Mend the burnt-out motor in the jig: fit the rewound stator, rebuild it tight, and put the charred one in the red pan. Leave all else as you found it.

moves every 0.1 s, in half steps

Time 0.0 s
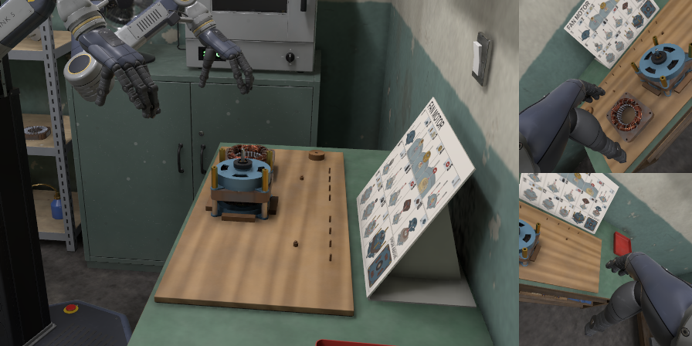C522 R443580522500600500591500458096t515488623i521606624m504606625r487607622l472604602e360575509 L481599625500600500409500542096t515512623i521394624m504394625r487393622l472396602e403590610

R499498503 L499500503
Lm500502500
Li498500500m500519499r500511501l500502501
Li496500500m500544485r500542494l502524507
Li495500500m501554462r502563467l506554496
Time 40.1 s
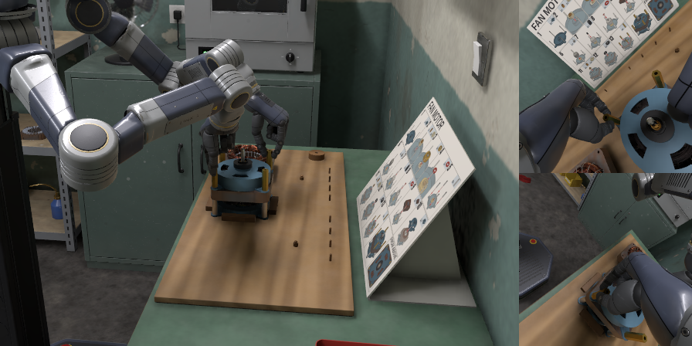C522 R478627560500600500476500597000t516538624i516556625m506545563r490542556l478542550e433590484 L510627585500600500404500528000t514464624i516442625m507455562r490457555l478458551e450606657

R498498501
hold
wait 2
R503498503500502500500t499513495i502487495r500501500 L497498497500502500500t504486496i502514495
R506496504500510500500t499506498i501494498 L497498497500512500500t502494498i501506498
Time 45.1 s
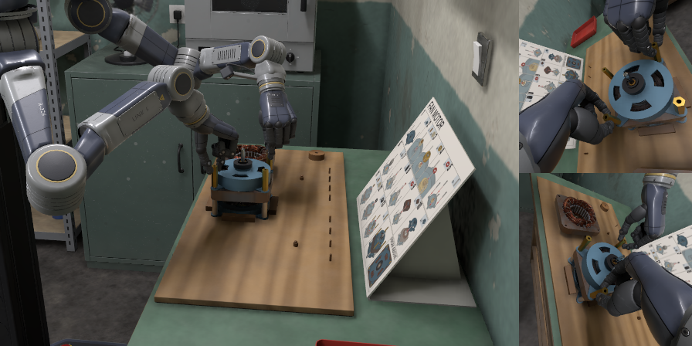C522 R479627560500600499568500574000t515536624i516558625m507544568r490540560l479540554e420599480 L510627585499600500470499595000t514464623i516442625m507456568r490460561l479460554e454599663

R499500498502398499500m500500497r500501497l500500498 L497498499499400498500i502514495m500500497r500500497l500500498
R500500500501398502500 L497498497499398498500t504486496m500500497l500499498
R500500500501396502500i502486495m500500497r500501498l500501498 L497498497499396498500
R500498500502410499500 L497498497499412498500m500499497r500499499l500499499
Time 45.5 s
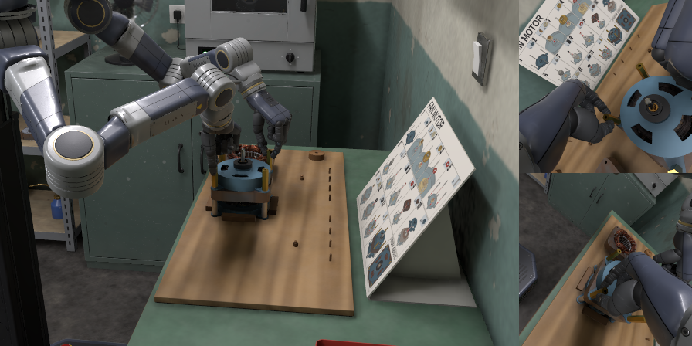C522 R479627560500600499497501600000t516536624i516558624m507544565r490541557l479540552e430591482 L510627585499600500412499548000t514464624i516442625m507456565r490460558l479459552e449605660

R498498501502452499500e535480520 L497498497499452498500
R498498501503486501500m500501499r500502499l500501499
Lr499499499l500499499
R499498503500498500500
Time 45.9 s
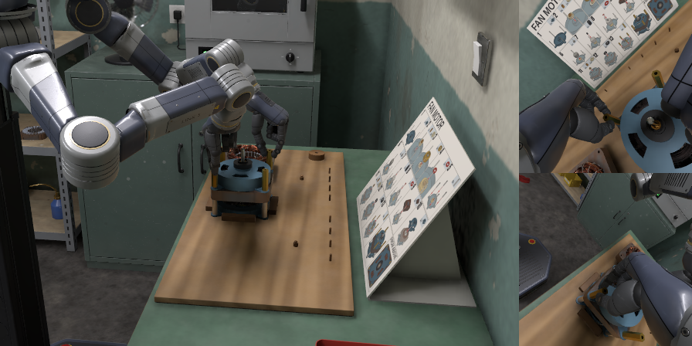C522 R479626560500600501476499597000t516536624i516558625m507545563r490543556l478541551e434589484 L510627585500600500404500528001t514464624i516442625m507455563r490459557l478459552e450606657

hold
Lr500498499
R498500501500502500500t500509497i501492497
R498500501500504500500t500501500i500499500
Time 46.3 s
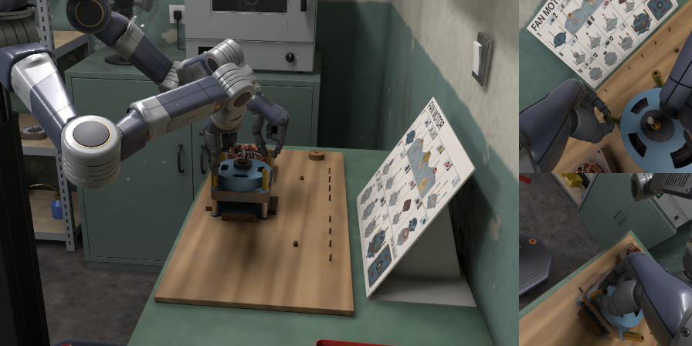C522 R479626560500600500476500597001t516535624i516557624m507545562r490543556l478542550e434589484 L510627585500600500404500528001t514464624i516442625m507455563r490457556l478458551e450606657

R498498501500520500500t500499500i500501500
R498500501500558500500t500498500i500502500
R497500499500592500500i500502500e442524466
R496500500500602500500e441536480
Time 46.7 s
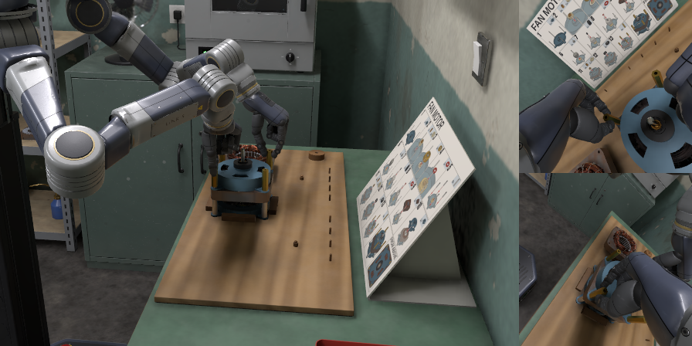C522 R479627560500600500517500599005t516532624i516560625m507545562r490543556l478542550e427592480 L510627585500600500404500528001t514464624i516442625m507455563r490457556l478458551e450606657

R496498500500602500500e450552504
R498498501500602500500
R498498501500602500500
R498498501499604498500t500499500m500500501
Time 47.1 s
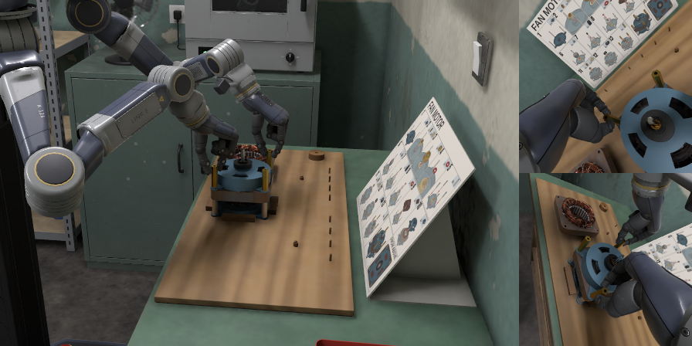C522 R479626561499600501581500559005t516533624i516560625m507545562r490543556l478542550e419603483 L510627585500600500404500528001t514464624i516442625m507455563r490457556l478458551e450606657

R498500501497608499500t499503500i500498500m499498512r500497510l501497509
R500500500498608501500t499504500i500497500
R499500498500600500500t500501500i499500500e554516579
R497500499498564501500t501506498i501495498m500500501r500500501l500501501
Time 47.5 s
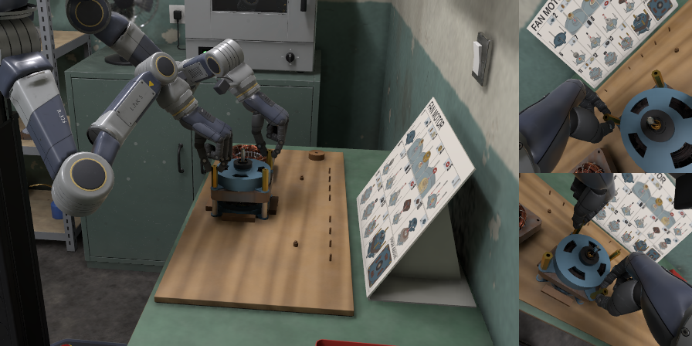C522 R479626561500600502599500484003t515534624i516560625m506543574r490540565l479538559e427609498 L510627585500600500404500528001t514464624i516442625m507455563r490457556l478458551e450606657

R497500499498518501500t501512496i502489496m500500497r500500497l500501498
R497502497498460501500t501512496i502488496l501500497
R497500497498412501500m500500497r500500497l501501497e456484430
R497500497498392501500t501513496i502488496m500500497r500500497 L498498496500498500500
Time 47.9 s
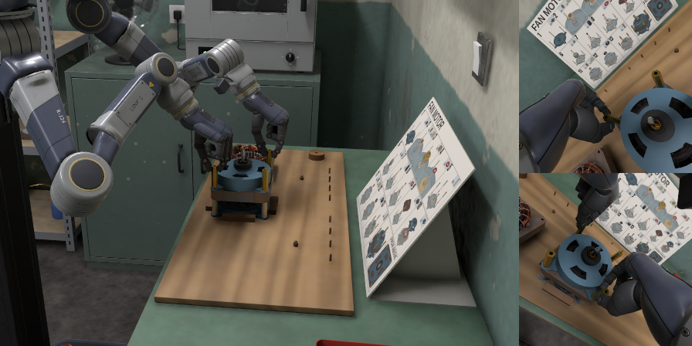C522 R479626561500600501600500507000t516537623i516557624m506543571r490540562l479539556e424608493 L510627585500600500404500528000t515464624i516442625m507455563r490457556l478458551e450606657

R498500494499390498500t500514495i502488495m500500497l500500498
R498500494500394500500m500500497r500500497l500500498
R500500496500398500500t499514495i502488495m500500497l500500498
R502500495502398499500m500500497r500501497l500501498
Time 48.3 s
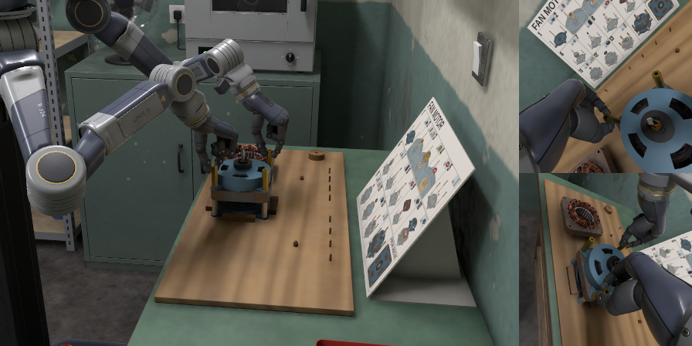C522 R479627561499600499564501577000t517538623i517556624m506544567r491540559l479540553e420600481 L510627585500600500404500527001t514464624i516442625m507455563r490457556l478458551e450606657

R502500495502396499500 Lt504486495
R503498497502394499500i501488496m500500497l500501498
R504498498502392499500m500501498r499501499e571460528
R504498500502422499500
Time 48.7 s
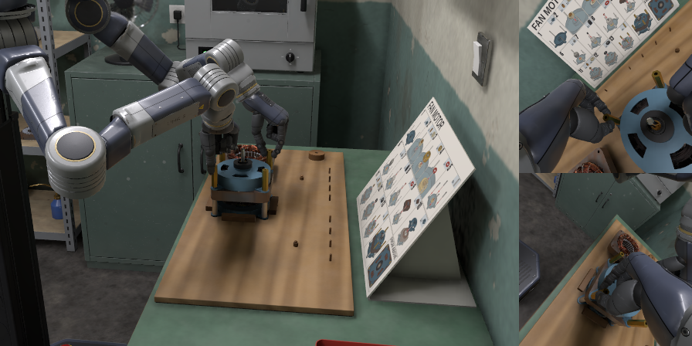C522 R478626560500600499490501600000t518538623i516556624m506544564r490541557l478541551e431592483 L510627585500600500404500527001t514464624i516442625m507455563r490457556l478458551e450606656

R504498500502466499500
Rt496513495m500501499r500502499l500501500
hold
Rt496512496i502489496 Lt504487495i502512495
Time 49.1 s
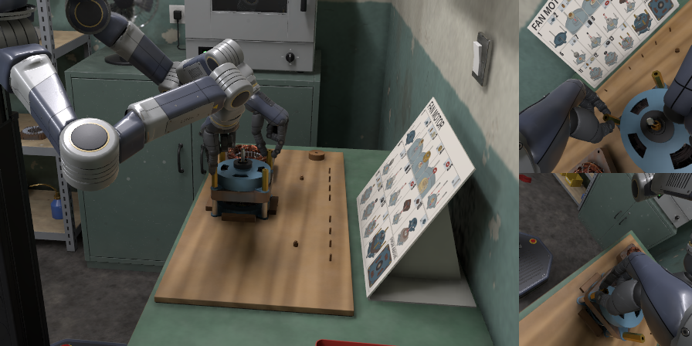C522 R479626560500600500476500597000t519538623i516556624m506545563r490543556l478542551e434590484 L510627585500600500404500527001t514464624i516442625m507455563r490457556l478458551e450606656

R503498501500502500500t498505498i501495498r500499500 L497498499500502500500t502494498i501505498e502494506
R503498501500506500500t500499500i500501500m500499501l500499500 L497498499500506500500t500501500i500499500
R503500501500536500500t500498500i499502500 L499498498500536500500t500502500i500499500
R503500501500576500500t500498500i500503500e453520472 L497500499500576500500t500503500i499498500
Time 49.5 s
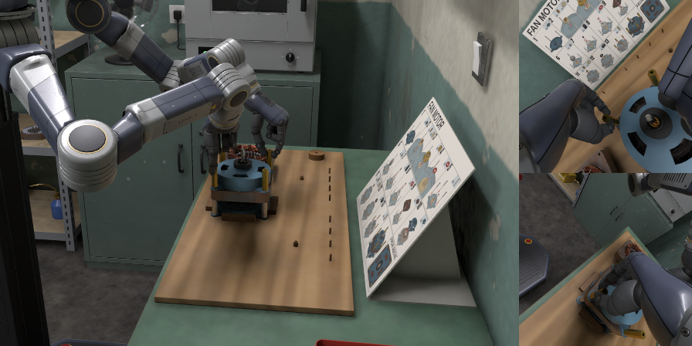C522 R479626560500600500488500599001t520536624i516559625m506545563r490542556l478541551e432591483 L509627584500600500408500539003t514466624i516441625m507455563r490457556l478458551e450605659

R500500500500596500500t499498500i500501500 L498500501500596500500
R498498501500598500500 L499498503498600501500i500499500
R496498502500598500500 L500496504497600499500t500501500m500500502r500501502l500501501
R496498502502600499500 L502498504497600499500
